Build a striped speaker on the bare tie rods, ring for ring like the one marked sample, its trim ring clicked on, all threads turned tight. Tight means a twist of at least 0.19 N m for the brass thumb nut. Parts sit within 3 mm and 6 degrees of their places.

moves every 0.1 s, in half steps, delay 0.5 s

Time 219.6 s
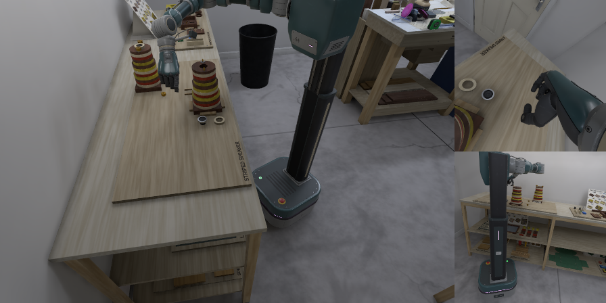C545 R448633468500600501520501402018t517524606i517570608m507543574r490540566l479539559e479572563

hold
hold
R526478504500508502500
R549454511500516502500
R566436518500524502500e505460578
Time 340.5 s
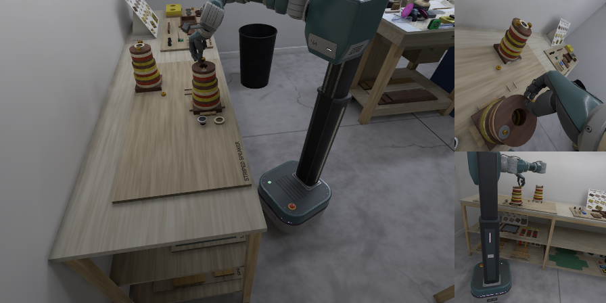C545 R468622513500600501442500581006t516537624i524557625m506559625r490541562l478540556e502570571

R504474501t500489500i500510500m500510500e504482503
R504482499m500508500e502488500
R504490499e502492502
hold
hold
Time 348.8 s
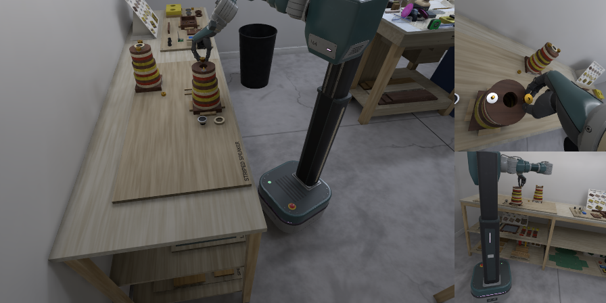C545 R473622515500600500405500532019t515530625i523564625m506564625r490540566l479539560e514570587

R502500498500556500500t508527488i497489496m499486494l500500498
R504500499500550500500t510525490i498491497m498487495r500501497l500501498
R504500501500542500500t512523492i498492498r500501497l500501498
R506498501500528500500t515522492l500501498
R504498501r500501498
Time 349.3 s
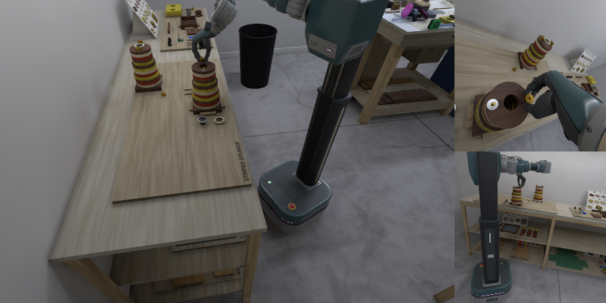C545 R473622514500600500414500551015t512532624i524561625m506564625r490540561l479540555e509568582

Rt516520494i497491497m500488495l500501499
R502498498500502500500t515519494m501491496r499501499
Rt515518494r499502499
Rt515517495i498491497m500493497
Rt507509498i499495499m499496499r500501500
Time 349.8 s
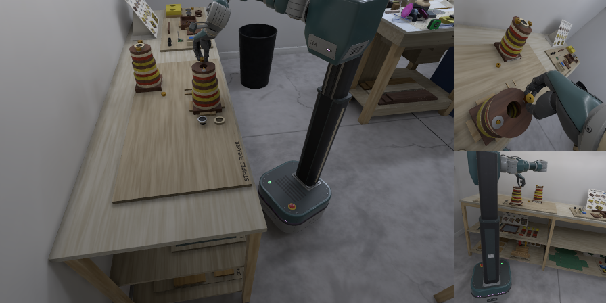C545 R473622514500600500440500580014t507534623i525562625m505564625r490541557l478541552e503567573

Rt499500500i500499500m499500500r501499500
Rt499500500i500501500m500501500
Rt500499500i500502500m500501500r500499500
Rt502498500i500503500m500502500
Rt502497500i500503500m500503500
Rt504493500i499505500m500506500r500500503l500499503
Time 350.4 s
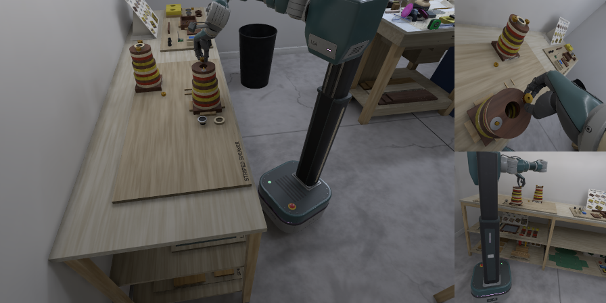C545 R473622515500600500441500581016t510532624i525563626m506563625r490543556l478542551e503567573

Rt504494501i499503500m501506500r500499503
Rt504496501m501503500r500498507l501498506
Rt503499500m501499500r500499505l500499503
Rr500500504l500500503
Rm500499500r500501503l500500502
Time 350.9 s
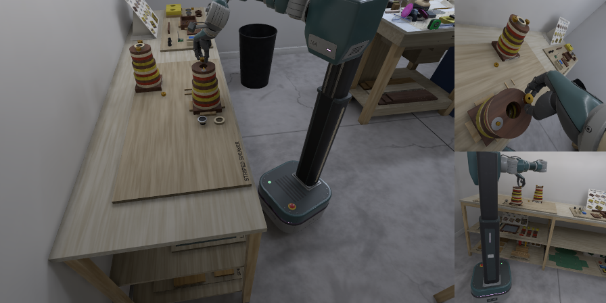C545 R473622514500600500442500581023t510529624i525567626m505566625r490542556l478542551e503567573

R502498498500488500500r500500502
R502496498500466500500r500500502
R504496501500448500500t500504500i500494500m500495500l501499502
R506496503500442500500
R504498501502456500500i500494500m500495500
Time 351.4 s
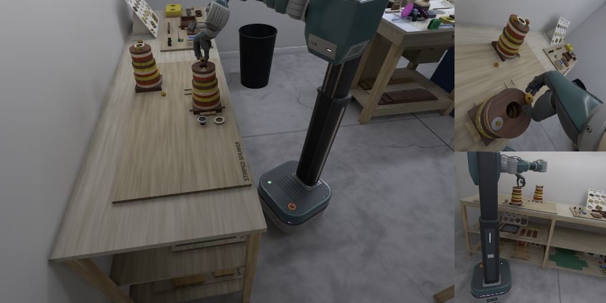C545 R473622514500600500442500581030t515524624i524569626m507569625r490541563l478540557e503567573

R502500498500478500500t500504501i500495500m500495500
R503502496t500503500i500498499
Rt500501500m500500499
R504502499t502513496i499492497m500493497r500500499l500501499
Rt503524491i498485495m499487494r500500497l500500497
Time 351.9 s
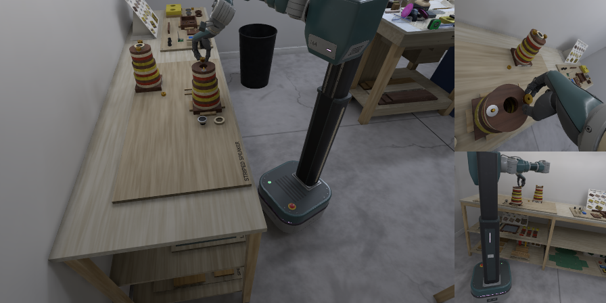C545 R473622515500600500416500555023t515527624i524565626m506565625r490541566l479539560e508568580

R504500499500506500500t504533485i497481493m499482492l501500497
R504500499500518500500t504533485r500500497l501500497
R502500498500532502500t505532486r500500497l501501497e482486473
R503500496500546502500t506530487i496483494
R505500497500548500500t507528489i496485495m499485494r500500497l500500498
R504500499500540498500t509524491i497488496m499486494r500500497l500500498
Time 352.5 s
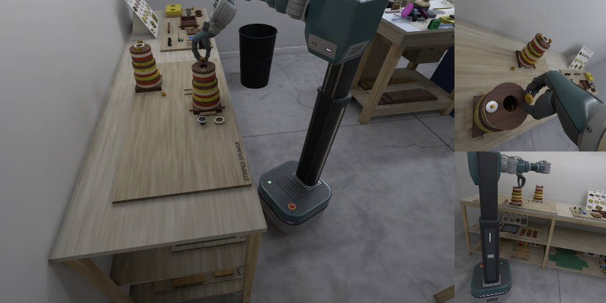C545 R473622515500600500414500550017t515531624i524562625m506563625r490541565l479539559e510569582

R504500499500526500500t510520493i497490497m499487495l500500498
R506500499500512500500t508516495i498492498m499489496r500501497l500501498
Rt508514496i498494498m499490496
Rt507512496i498494498l500501499
Rt507512497r499501499l500501499
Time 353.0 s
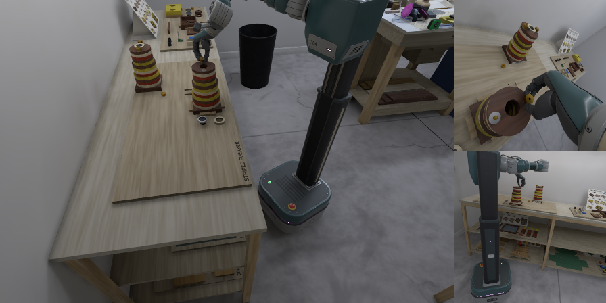C545 R473622514500600500432500574015t510532623i525560625m507564625r490541560l479540554e504566575

Rt503506498i499497499m500495498r500501500
Rt499500500i500499500m500500501r500500501l500500501
Rt499499500i500501500m500501500r500499501l500499501
Rt499499500i500502500m500501500r500499500
R506500501t500498500i500502500m500502499
Rt500497500i499502500m500502500
Rt501494500i500508499m500505499r500500502l501499502
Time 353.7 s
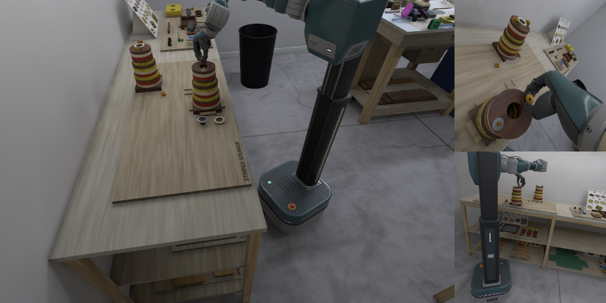C545 R473622514500600500441500581017t514531624i525560626m506566626r490542557l478541551e503566573

Ri499509499m500503500r500501504l501499504
Rt502497500i499507499m500501499r500499506l500499503
Ri499501500m500499500r500499503l500500502
Rt501500501r500500502l500500503
Rr500500502
R502498498500488500500
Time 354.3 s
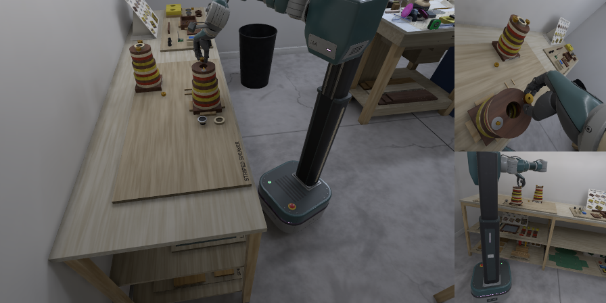C545 R473622514500600500441500581025t513527624i525565626m506569626r490541557l478540552e503566573

R504498501500464500500r500500502l500500502
R506498503500436500500r500500502
R506498503500412500500
R504496501500408500500
R502496500502420502500
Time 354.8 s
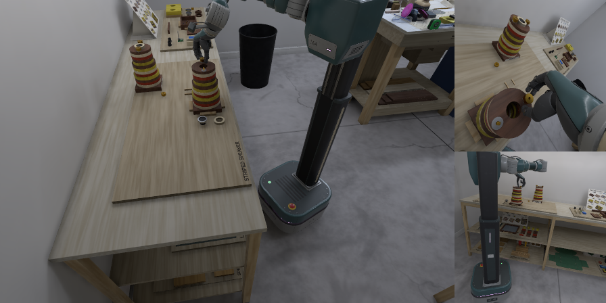C545 R473622514500600500441500581031t515524624i524570625m506570625r491541563l478539557e503566573

R502498498500446502500
hold
R503500496500494500500
hold
hold
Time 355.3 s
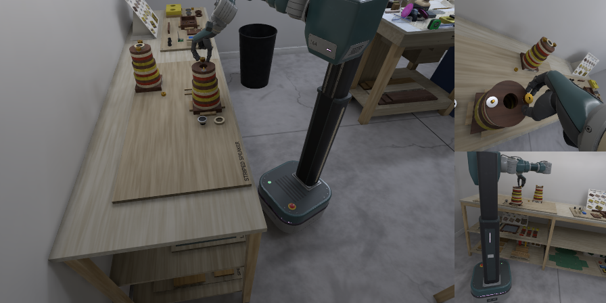C545 R473622515501600500406501535031t515524625i524570625m506570625r491540566l478539559e513570587

Rt500506500i500495500m500495500
Ri500490500
Rt500506500i500496500m500495500
Rt500505500i500495500m500495500
Rt501506498i499497499m500497499
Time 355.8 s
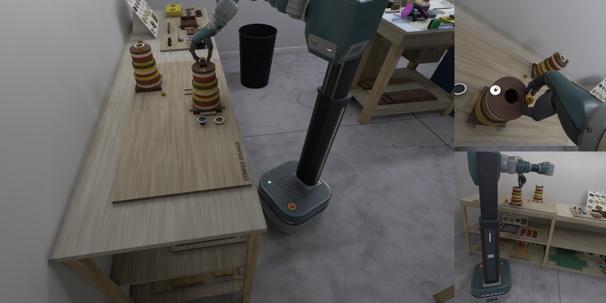C545 R473622514500600501401500511031t515524625i524570625m506570625r491540566l478539559e518571592

Rt502515495i499492498m500493497r499500498l501500498
Rt502521492i498490496m499491495r500500497
Rt502522492i498489497m499490496l501501497
R502498498t502522492i498490497m499489496r500500497
Rt502523491i498489496m500489495r500500497l501500498
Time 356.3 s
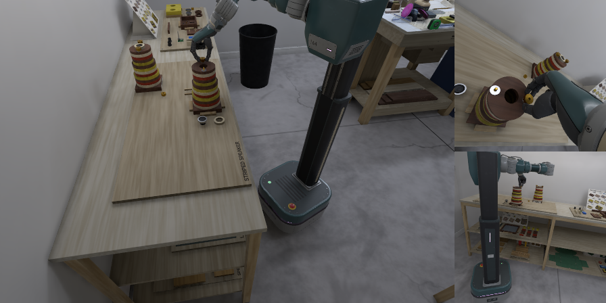C545 R473622515500600501401500511020t515529625i524564625m506565626r491540566l478539559e519572592

Rl500500498
Rt501522491i498490496r500500497l500500498
Rt501521492m500490496l500500498
hold
R502498500500506500500t501522492r500501498l500501498
R502498500500516500500
R504498501500528500500
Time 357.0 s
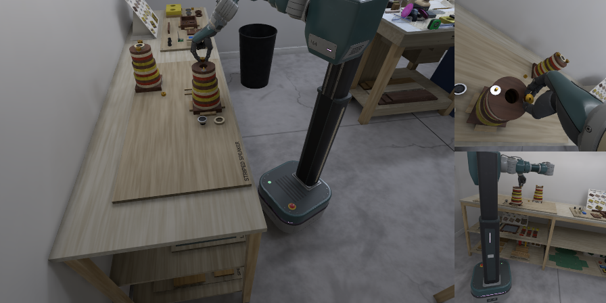C545 R473622514500600501401500511016t515532624i524562625m506564625r490540560l479540555e518572592

R504498501500540502500t502525490i498489496m499488494r499501498l500501499
R504498501500548502500t503523492i499490497m499488495l500501499e467482465
R504498501500550500500t505526490i498488496m499486494
R504498501500550500500t508529487i498486495m499484493r500502499
R504498501500550500500t509530487
R506498501500544500500t511529488i497488495
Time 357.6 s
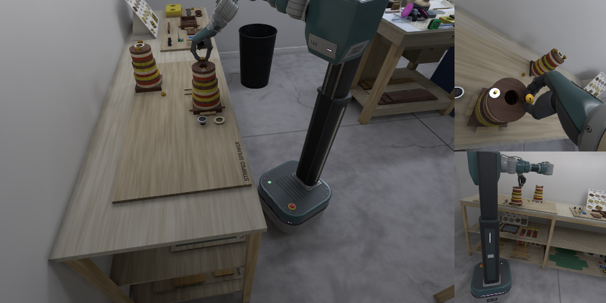C545 R473622514500600500402500522016t514532624i523562625m507565625r491541558l479541552e516571589

R506498501500536498500t512527489i497489496
R506498501500524498500t514526490i497490497m500485494
Rt515524491i497491497m500486494
Rt515522492m500487495
Rt515520493i496491496m500488495
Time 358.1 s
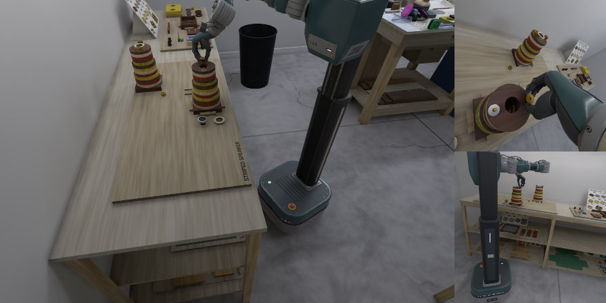C545 R473623514500600500421500561014t508533623i525560624m506565625r490543556l478542551e507567579

Rt516519494m500489496
Rt508510498i498495499m500494498
Rt499501500i501498500m499500500
Rt497500499i501499500m500503500
Rt498499499i501500499m500504500
